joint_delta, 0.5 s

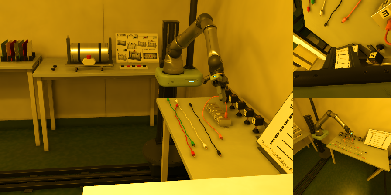R joints -27 46 -27 85 60 7 93, 793 98 987, 75 -1 -66, -47 69 -55, 28. Torso joints 524. Base. Camera 2217 -485 1545, -93 12 -35, 12 99 2

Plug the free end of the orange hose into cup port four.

R576596566407716468723500 B500500500
